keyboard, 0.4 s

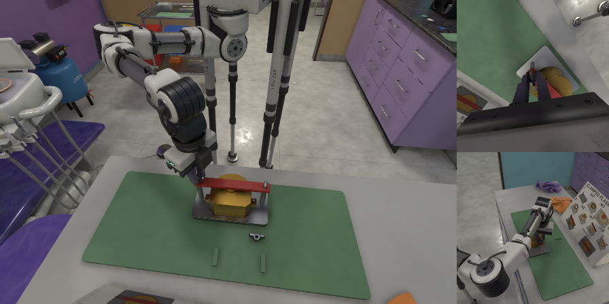R -82 445 326, 1 100 1, 61 -1 79, 16. Base. Camera 565, -1 74 67, 100 1 0

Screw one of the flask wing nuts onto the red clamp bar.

> r1 w1 z40
